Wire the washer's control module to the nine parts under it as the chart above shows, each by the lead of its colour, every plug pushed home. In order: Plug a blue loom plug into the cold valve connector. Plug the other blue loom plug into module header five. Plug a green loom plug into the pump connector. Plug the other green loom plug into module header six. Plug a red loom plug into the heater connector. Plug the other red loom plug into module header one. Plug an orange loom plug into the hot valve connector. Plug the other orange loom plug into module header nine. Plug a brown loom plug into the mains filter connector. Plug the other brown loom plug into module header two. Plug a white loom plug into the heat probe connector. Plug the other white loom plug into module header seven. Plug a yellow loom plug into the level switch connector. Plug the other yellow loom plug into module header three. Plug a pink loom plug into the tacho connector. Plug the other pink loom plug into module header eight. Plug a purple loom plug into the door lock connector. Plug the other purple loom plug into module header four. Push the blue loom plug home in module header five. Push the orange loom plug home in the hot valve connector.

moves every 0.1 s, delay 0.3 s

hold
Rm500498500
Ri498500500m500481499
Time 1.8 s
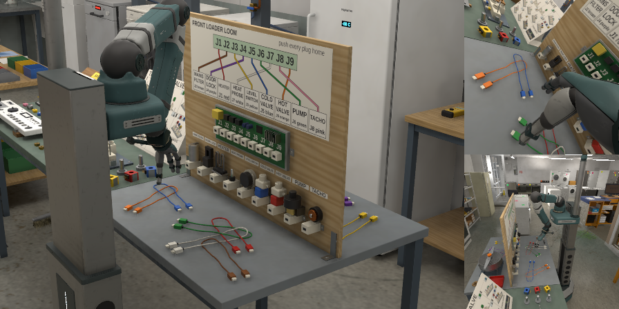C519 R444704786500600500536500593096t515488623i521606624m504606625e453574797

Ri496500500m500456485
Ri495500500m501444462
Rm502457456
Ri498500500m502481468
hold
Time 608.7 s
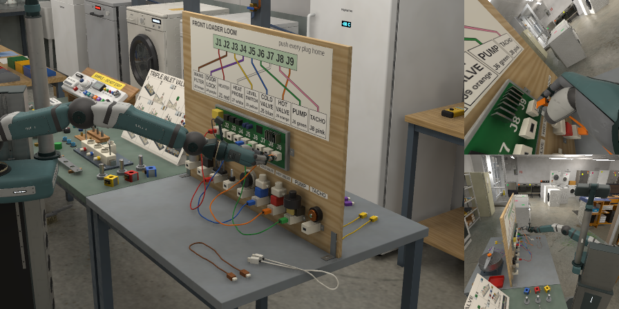C519 R526681770583517553550520416000t507544619i515567627m507545563e383648775

hold
R506503509
R503503507
R504502506
R505502507
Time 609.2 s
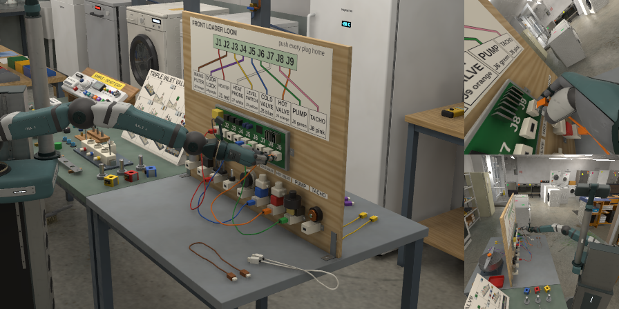C519 R526681770583517553550520416000t507544619i515568627m507545563e383648775

R506502509
R507502510
R509502511
R510502511
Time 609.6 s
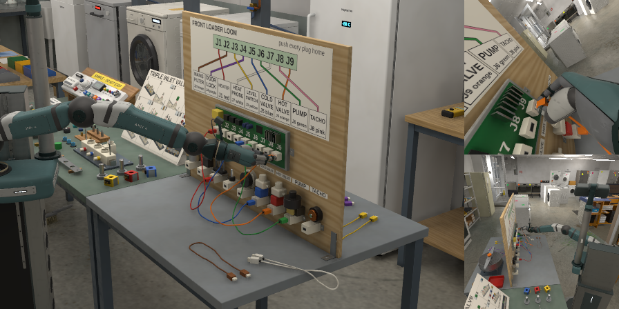C519 R526681770583517553550520416000t508544619i515568627m507545563e383647775

hold
hold
hold
R504502505
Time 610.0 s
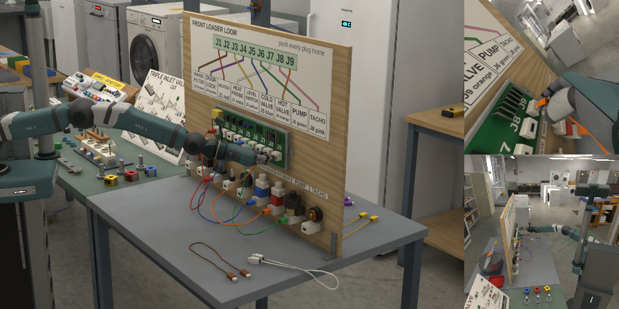C519 R527681770583517553550520416000t507544619i515568627m507545563e384648775

R499501500500500500500t513531483i511446469
R499500500t511525487i509451475
R500500501500500499500t510522490i508454479
Rt509514495i505464486m500499502
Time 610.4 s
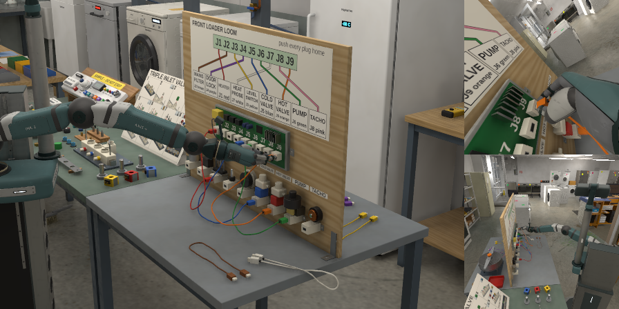C519 R526681770583517553550520416000t507545619i515568627m507545563e383647775

R500500502t508499501i502483495m499498507
Rt507489503i499499498m499499506
Rt507489502i499502498m499500509
R501499504t506491501i499504498m500500507
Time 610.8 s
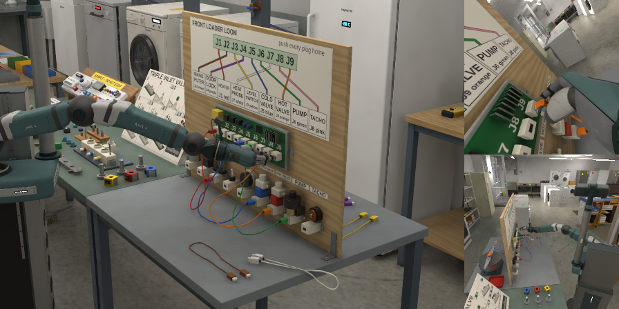C519 R526682770583517553550520415000t508542621i516566627m507545562e383646775

Rt502495500m500500506
Rt500499500
Rt499497500i499505500
Ri500503501
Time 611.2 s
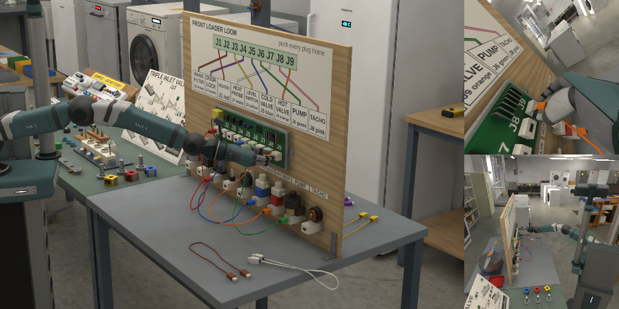C519 R526681770583517553550520415011t516529624i516566625m506543572e383646775

R499500499
R498500498
R496499497m500500499
R494499496
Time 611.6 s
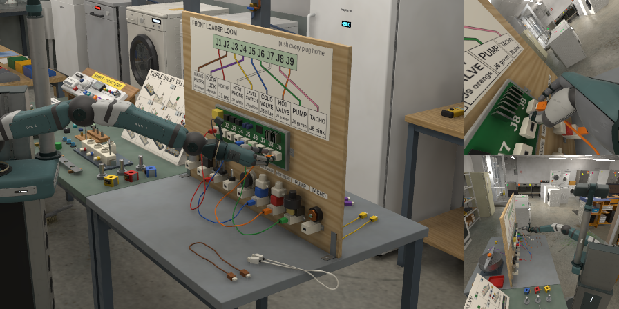C519 R526681770583517553550520416016t516525624i515570625m506544575e383646775

R493500495500501500500
R495500497
R498500499
hold
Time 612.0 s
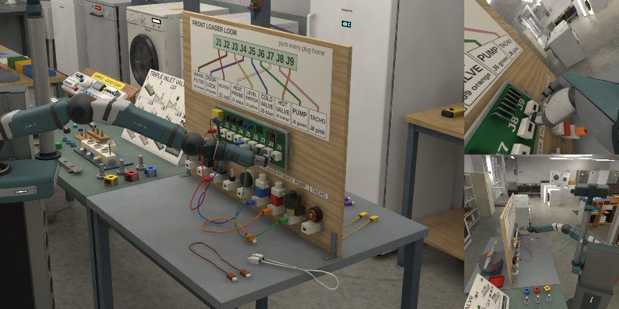C519 R525681769583517553549520415018t516524624i515570625m506544575e382644774

hold
R488498492500501500500
R475496484500502500500t500505500i500495500
R461496476500504500500
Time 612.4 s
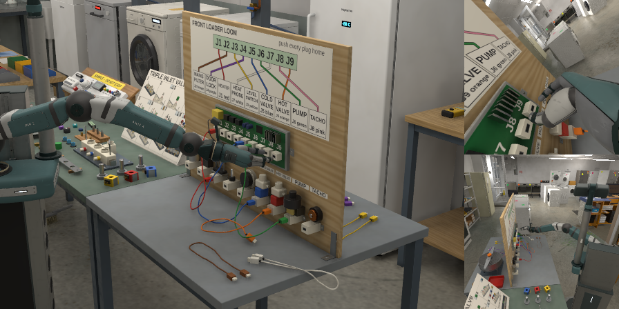C519 R524681768584517552549520415018t515524624i515570625m506544574e381642774

R452499472500505500500i500495500
R447505473500505501500t499500500i500499500
R444511477499504501500t500504499i500495499m500500499
R444515482495503503500t500502500i500498500m500500501
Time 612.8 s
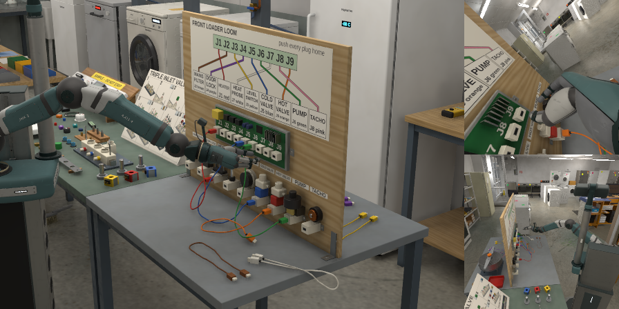C519 R511680760586516548545519413012t516528624i516566626m506543574e376631772

R448517486490501505500t500505499i500495499m500500499
R463517495483497508500t500509498i501490497m500500497
R479516504477493511500t500501500i500497500m500501500
R491514509475490513500t499497501i499504501m500500501
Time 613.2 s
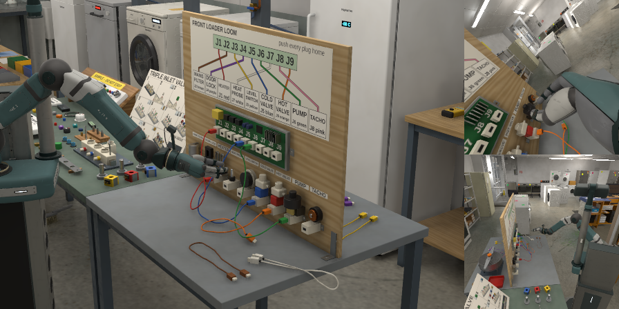C519 R487685751588521543540516410008t516530624i516563625m506543574e365616769

R496513511475489513500t500495502
R497512512476488512500t500497501
R497512512477487511500
R498512512477487511500
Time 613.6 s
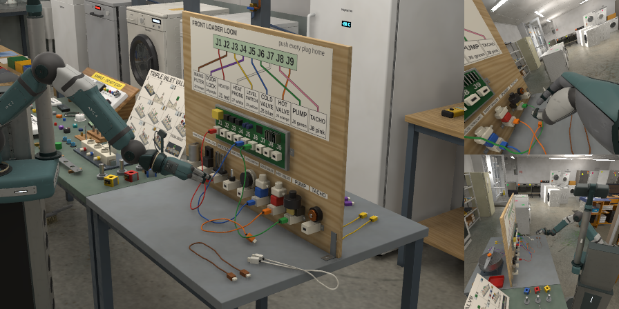C519 R478692752579545541547497412003t515534624i516559625m506544573e360611769

R498512512477486511500
R498513512477485511500
R498513512478484511500
R497513513478484510500
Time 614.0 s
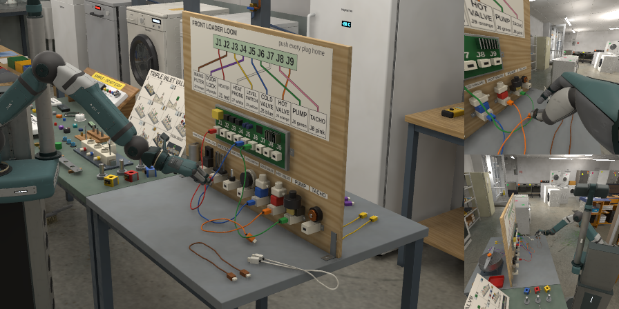C519 R476700757559574532567476430008t515531625i515563625m506544574e360611771

R497513513479483510500
R497513513479483510500
R497514513479482509500
R498513513479481508500
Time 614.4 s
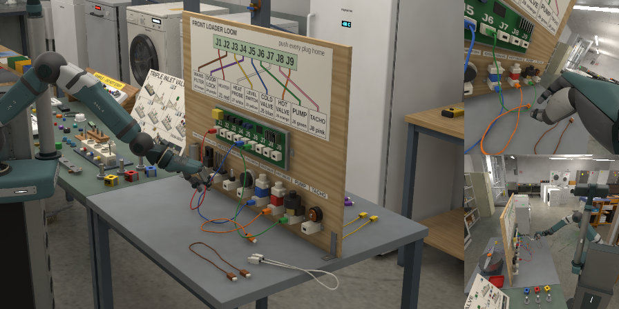C519 R475706762540590516585469457008t515531625i515563625m506544574e361611772

R497513512480481508500
R497514512481481509500
R497514513481480508500
R496514513481480507500
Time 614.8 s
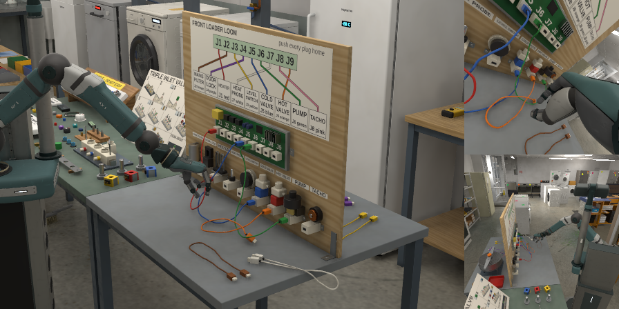C519 R473711765527596497596473488008t515531625i515563625m506544574e363613775

R496513512483480507500
R497511509486484506500
R498508506490489504500
R498505505494493502500
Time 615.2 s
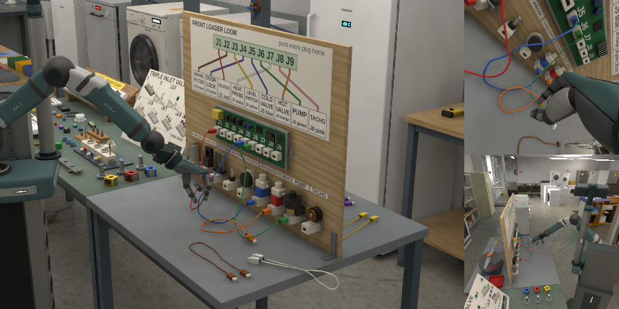C519 R471718770518595474596489527008t515531625i515563625m506544574e366615777

R498503504496495502500
hold
hold
R500500500
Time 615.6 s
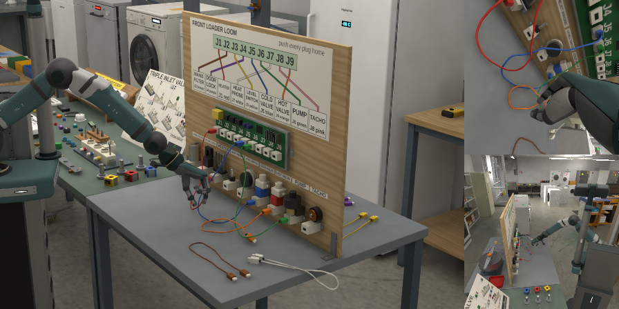C519 R471721772518592464591499542008t515531625i515563625m506544574e367617779

hold
R501501501
R508506506499497499500
R516512513497494498500t500498500i500502500
R521516517496493497500
R522518518496493497500
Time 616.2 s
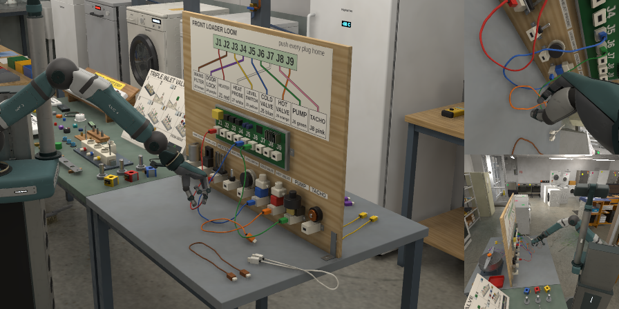C519 R471722773518591463590500544008t515531625i515563625m506544574e368618779

R520520517496493497500
R518523514497494497500
R514525509498497498500
R509525505499498499500
